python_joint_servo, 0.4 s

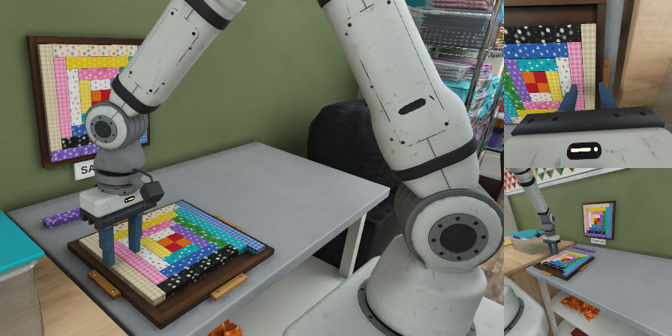R joints -32 28 116 0 36 25, 460 252 49, 1 0 -100, -13 99 0, 40. Torso joints 443. Base. Camera -43 513 434, 61 -70 -37, -72 -69 9
arm.servo_j([-0.564, 0.491, 2.017, -0.006, 0.627, 0.436])
arm.gripper.move(0.040)
torso.move(0.443)
base.move(0.000, 0.000, 0.000)

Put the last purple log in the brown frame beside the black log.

arm.servo_j([-0.446, 0.559, 1.838, -0.003, 0.742, -0.137])
